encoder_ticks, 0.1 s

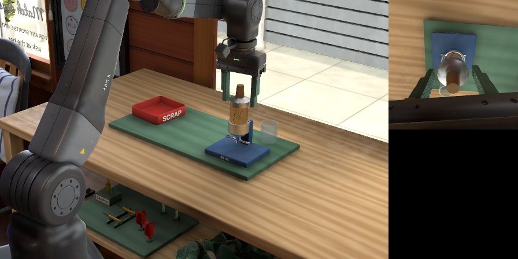R joints -26 40 62 0 77 -5, 610 198 166, 0 -1 -100, -52 85 0, 65. Torso joints 437. Base. Camera -195 -1047 754, 44 80 -41, 88 -47 1
1749,2506,2758,2045,2929,1991,65,437,0,0,2048

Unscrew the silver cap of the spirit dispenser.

1751,2506,2760,2049,2924,2313,65,437,0,0,2048
